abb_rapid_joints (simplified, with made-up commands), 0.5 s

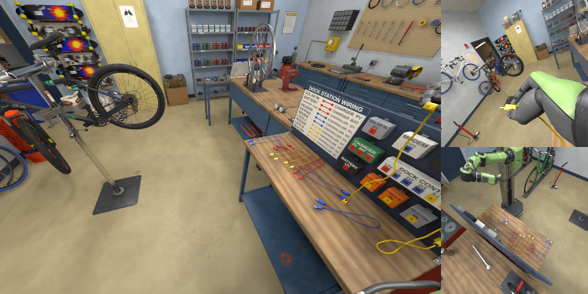R joints -8 111 42 108 165, 362 -505 578, -18 86 -48, 98 20 0, 1, tips 16 36 124, 17 59 125, 6 45 62, -10 43 55. Torso joints 820. Base. Head -8 39. Camera 134 -12 706, 76 -11 -63, -15 -99 0
MoveAbsJ [-8.3,111.1,42.1,108.0,165.1], v10, fine, tool0;
g_MoveTo 1.4;
Set_thumb [15.9,35.5,123.8];
Set_index [16.6,58.6,124.7];
Set_middle [6.3,45.3,61.9];
Set_ring [-9.9,43.1,55.0];
Set_torso [820.4];
Set_base [0.0,0.0,0.0];
Set_head [-8.5,39.4];

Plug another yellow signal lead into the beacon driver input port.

MoveAbsJ [-12.2,102.2,46.5,109.9,163.3], v200, fine, tool0;
g_MoveTo 0.0;
Set_thumb [18.3,54.3,116.6];
Set_index [18.8,40.6,116.8];
Set_middle [6.3,45.4,62.0];
Set_ring [-9.9,43.7,55.1];
